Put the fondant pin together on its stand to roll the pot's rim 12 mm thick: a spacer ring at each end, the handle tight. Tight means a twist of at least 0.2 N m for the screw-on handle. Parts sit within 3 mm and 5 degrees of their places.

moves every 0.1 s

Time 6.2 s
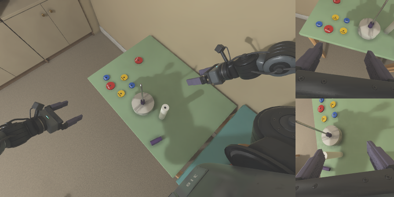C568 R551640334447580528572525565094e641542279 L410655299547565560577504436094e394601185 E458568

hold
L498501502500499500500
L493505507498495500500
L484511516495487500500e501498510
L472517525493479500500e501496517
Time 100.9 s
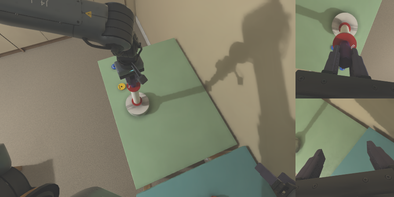C569 R607640236499580560591525468094e601542131 L480632323500600500409500460025e415530305 E519569

L500499500500501500525
hold
hold
hold
hold
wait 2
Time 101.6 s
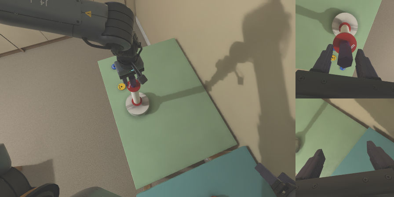C568 R607640236499580560591525468094e601542131 L480632323500600500408500460050e415530305 E519569

hold
L500498500500500500540
L500487500500500500540
L500475500500500500530
L498467498502500499500
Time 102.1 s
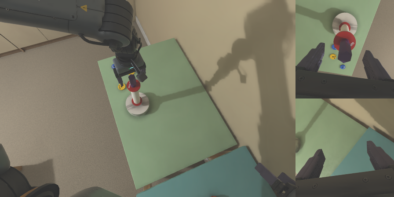C568 R607640236499580560591525468094e601542131 L480626323500600500408500460093e414527303 E519569

L497465494504501498500
L493470488508500496500
L491477483511500494500
L489481482512500493500
L491483484511500494500
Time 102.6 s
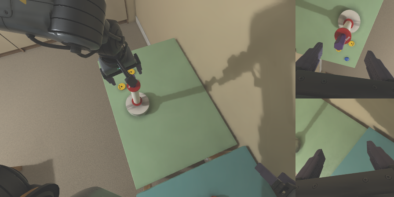C569 R607640236499580560591525468094e601542131 L476611316509598516409515462094e400521294 E519569

L493487487508500495500
L495491491506500496500
L497495495
hold
hold
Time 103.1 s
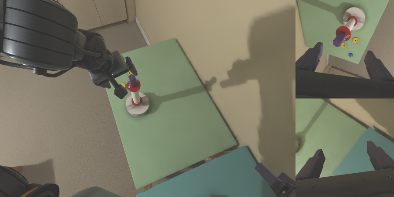C569 R607640236499580560591525468094e601542131 L474607311515595526410524464094e393520290 E519569

hold
hold
hold
L500501500
hold
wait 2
